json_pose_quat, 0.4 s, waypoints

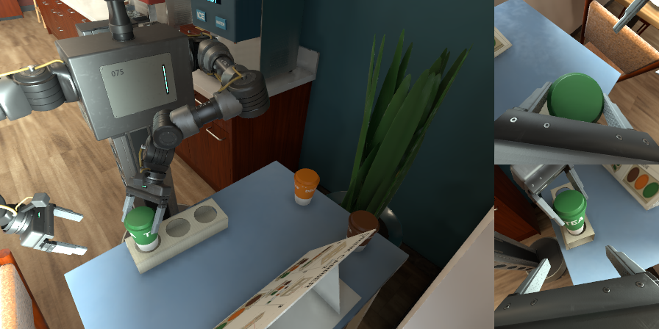R 397 -318 186, 11 66 -74, 99 -16 0, 105. L 428 -174 154, 33 -55 -77, -86 -51 0, 89. Base. Camera 1032 -263 819, -61 46 -64, 59 81 2
{"right": {"position": [0.397, -0.318, 0.186], "rotation": [0.232, -0.711, -0.605, -0.273], "gripper": 0.105}, "left": {"position": [0.428, -0.174, 0.154], "rotation": [0.168, 0.818, -0.463, 0.297], "gripper": 0.089}, "base": [0.000, 0.000, 0.000]}

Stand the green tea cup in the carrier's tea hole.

{"left": {"position": [0.427, -0.174, 0.112], "gripper": 0.087}}
